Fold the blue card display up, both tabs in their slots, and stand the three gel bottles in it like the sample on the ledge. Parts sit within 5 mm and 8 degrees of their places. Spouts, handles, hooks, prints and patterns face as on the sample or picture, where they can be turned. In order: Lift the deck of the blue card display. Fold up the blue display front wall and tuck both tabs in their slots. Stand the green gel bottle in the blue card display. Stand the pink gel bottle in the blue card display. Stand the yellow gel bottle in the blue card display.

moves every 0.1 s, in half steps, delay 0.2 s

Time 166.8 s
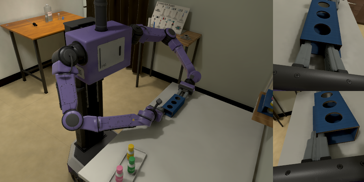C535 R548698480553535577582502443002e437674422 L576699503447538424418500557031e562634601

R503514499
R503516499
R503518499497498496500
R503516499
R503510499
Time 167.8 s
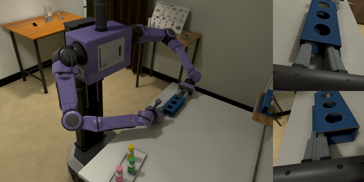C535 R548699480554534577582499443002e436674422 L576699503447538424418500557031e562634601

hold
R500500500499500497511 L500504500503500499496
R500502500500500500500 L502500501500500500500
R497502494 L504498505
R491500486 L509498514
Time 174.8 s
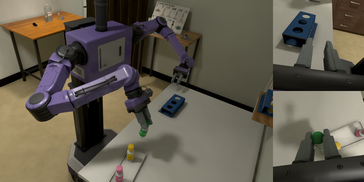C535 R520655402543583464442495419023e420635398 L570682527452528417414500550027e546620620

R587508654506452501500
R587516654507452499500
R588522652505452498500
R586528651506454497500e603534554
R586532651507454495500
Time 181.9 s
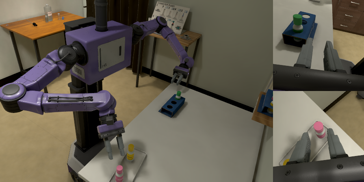C535 R489675375528571435409500460037e390631404 L570683527452528417414500550027e546620620

R504508493
R507516486
R512532472
R518542462
R519544460
R517538464
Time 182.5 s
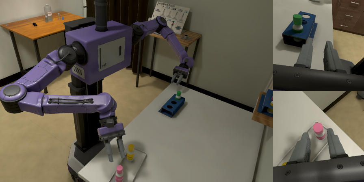C535 R490677373528571435408499460037e391633404 L570682527452528417414500550027e546620620

R511528474
R506516485
R504508493
hold
hold
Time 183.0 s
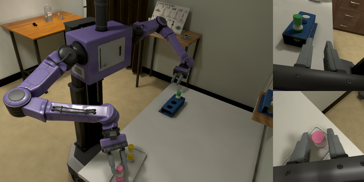C535 R493684366528571435409499460037e394636404 L570683527452528417414500550027e546620620

R500500500500500500481
hold
hold
hold
R500500500500500500493
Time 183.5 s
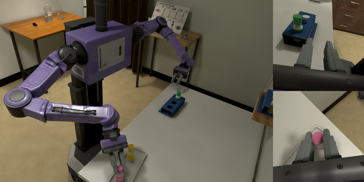C535 R494685366528571435409499460023e395636404 L570683527452528417414500550027e546620620

R500500500500500500504
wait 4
R500494500
R500484500
R503458504502492501500
R507430513504484505500
R522402536509470509500
R540388566512456511500
R560396597512450511500
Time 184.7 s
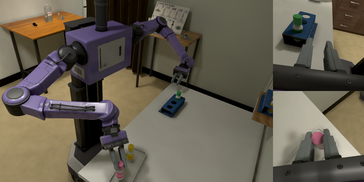C535 R494677367531572438411499455023e394634403 L570683527452528417414500550027e546620620

R575414620511446510500
R584440637509450509500
R590460644508452506500
R590476648507456504500
R591488649505458503500
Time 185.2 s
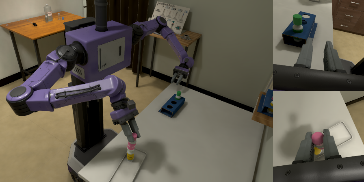C535 R508659388543579456432497427023e400631400 L570682527452528417414500550027e546620620

R590498651505460503500
R590504651504460500500e619522501
R589510650504462500500e619526510
R590514648504462497500
R590518648504462497500
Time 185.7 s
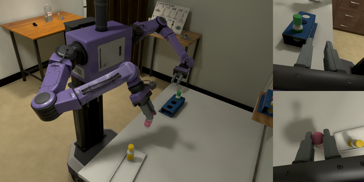C535 R526658419552581473456499410023e423634398 L570683527452528417414500550027e546620620

R590522648504462497500
R589526650503462495500
R589528650504460493500e606534556
R588532647502458492500e598538563
R586534646503456490500e590542570
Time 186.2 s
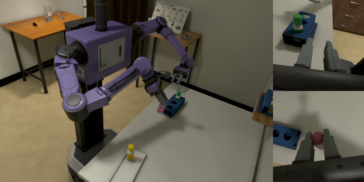C535 R545662450558581490481501402023e448638404 L570683527452528417414500550027e546620620

R585536644502452488500
R581536639501448485500
R568532617502448483500
R549526589502452483500
R529516553502462483500
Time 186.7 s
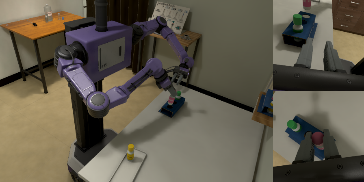C535 R562669480563577511515502401023e466646418 L570683527452528417414500550027e546620620

R516508526502472488500
R507504508502484492500
hold
hold
hold
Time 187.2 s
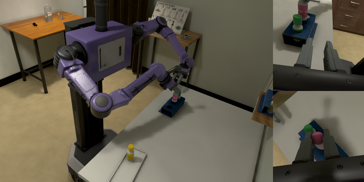C535 R568672490565571526537500407023e469651423 L570682527452528417414500550027e546620620

hold
R498504499
R496510498
R496518498498500499500
R498524499
R500536500
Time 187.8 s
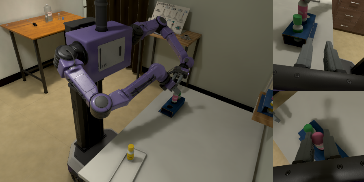C535 R567673490566571527538500407023e468651423 L570683527452528417414500550027e546620620

R500544500e491526509
R500548500e488530510
R498546499
R498536499
R498526499
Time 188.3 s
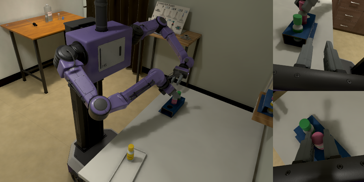C535 R567681490566571526538499407023e467655424 L570683527452528417414500550027e546620620

R500514500
hold
hold
R499500502500500500514
hold
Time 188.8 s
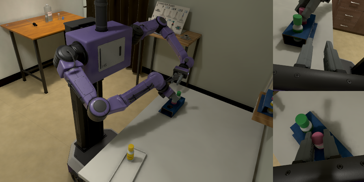C535 R567685490566571526538499407023e465658424 L570682527452528417414500550027e546620620

R500500500
hold
R498498499
R496490498
R492480498
R483458493
R473442483
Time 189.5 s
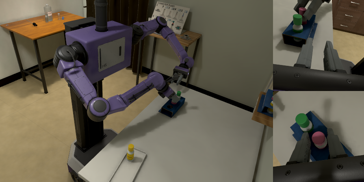C535 R567685490566571526538499407037e465658424 L570683527452528417414500550027e546620620

R452442457501506503500
R434454427499512506500e444478444
R415472395499516506500
R403486375499516506500
R395496364499514506500
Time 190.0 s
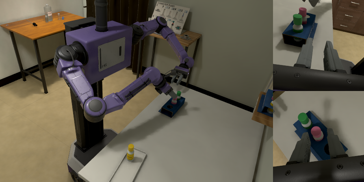C535 R560675484566571525535500406037e461653417 L570683528452527417414500550027e546620620

R392498360499514506500e352480438
R392498358499512506500e344476453
R392500358499512506500
R392500358500512504500
R393500359498512504500
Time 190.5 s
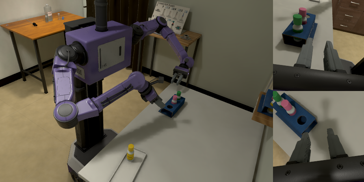C535 R540673457565574517525500403037e434650404 L570683527452528417414500550027e546620620

R394500357498512504500
R394500357498512504500
R395500355500512504500
R394500357500514504500
R401500361500516504500
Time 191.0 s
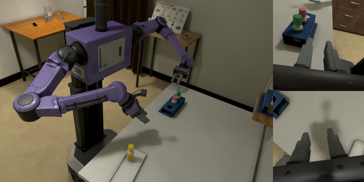C535 R518673427565575511517500401037e401637401 L570682527452528417414500550027e546620620

R410502370498516504500
R433504395498514504500
R456506425498510504500
R479506458
R492504480
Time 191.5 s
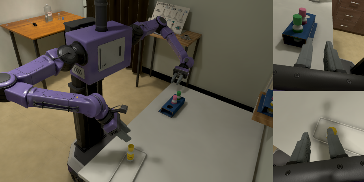C535 R499673400564577505507500400037e381622409 L570682527452528417414500550027e546620620

hold
R498500499
hold
hold
R507508499
R515516501
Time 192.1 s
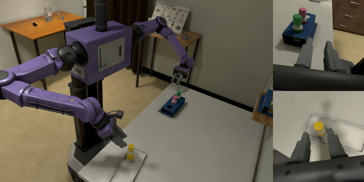C535 R496674394563578503504500400037e380621410 L570683527452528417414500550027e546620620

R529532501
R538544502
R540548501
R536544501
R524532501
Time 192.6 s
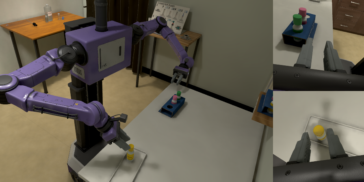C535 R501679394563578503504500400037e383624408 L570683527452528417414500550027e546620620

R513520500
R506508501
hold
hold
R500500500500502500481
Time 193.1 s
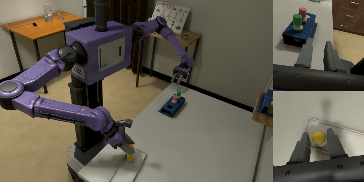C535 R505685394563578503504500400037e388629405 L570683527452528417414500550027e546620620

hold
R500500500500500500500
hold
R500500500500500500493
R500500500500500500504
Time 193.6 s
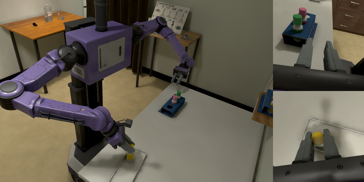C535 R505685394563578502504500400023e388629405 L570683527452528417414500550027e546620620

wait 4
R500494500
R503484504
R514466521500494500500
R529452544500488500500
R553450580499484502500e541524483
R571458609499482502500e568540477
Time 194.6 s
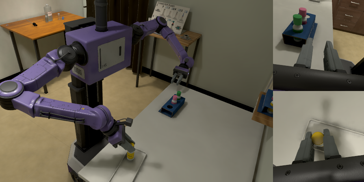C535 R505683395563578503504500400023e388629405 L570682527452528417414500550027e546620620

R585468630500484500500
R591476638500486500500
R593482641500488500500
R593484641500488500500e632546490
R592486643501488498500
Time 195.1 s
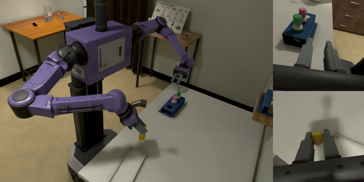C535 R519675417561578510516500401023e403636401 L570683527452528417414500550027e546620620

R592488643501488498500
R593490641501488498500
R593492641500488500500e650516533
R593494641500486500500e647514547
R590496639499486497500
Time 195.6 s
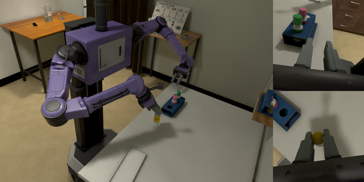C535 R539672446560578515524500403023e432643401 L570683527452528417414500550027e546620620

R579498625499484497500
R565500604501486498500
R546502571501486498500
R527504543501488498500
R512504520
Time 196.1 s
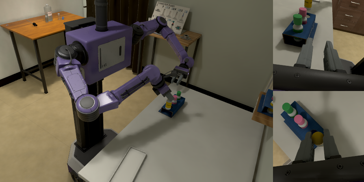C535 R556672474559578521534500406023e459645412 L570683527452528417414500550027e546620620

hold
hold
hold
R498504499
R498508499
R498516499
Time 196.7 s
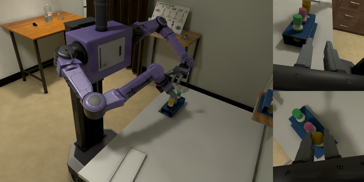C535 R560672479558578524539500408023e463645415 L570683527452528417414500550027e546620620

R498524499
R498536499
R498544499
R500548500
R500546500e491530509
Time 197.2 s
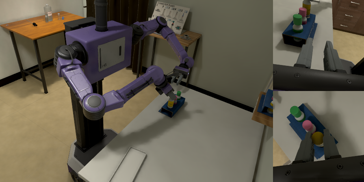C535 R560676479558578524539500408023e462647415 L570683527452528417414500550027e546620620

R500536500e492524507
R498526499
hold
hold
hold
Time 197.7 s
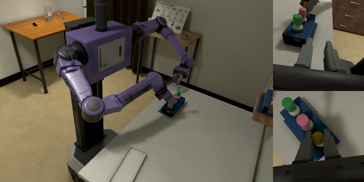C535 R560684479558578524539500408023e461651416 L570683527452528417414500550027e546620620

R500500500500500500514 L500500500500500500540
L500500500500500500540
L500500500500500500540
L500500500500500500517
hold
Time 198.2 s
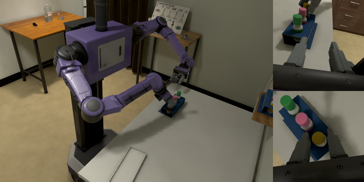C535 R560685479558578524539500408037e460652416 L570683527452528417414500550063e546620620

hold
R500498500
R496490498
R490476497
R483452493
R474432489500500500540
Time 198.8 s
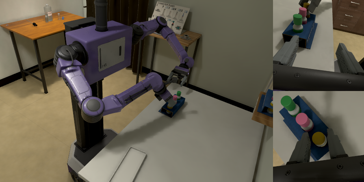C535 R559684479558578524539500408037e461652416 L571683527452528417414500550080e546620620

R460416472500500500540
R445410458500500500528
R430420439e436466451
R422436425
R430458432
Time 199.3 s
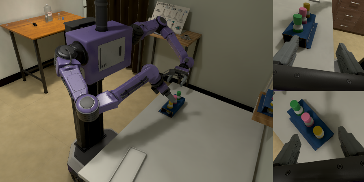C535 R552669474558578524539500408080e457645410 L571683528452527417414500550080e546620620

R446474447
R468488470
hold
hold
hold
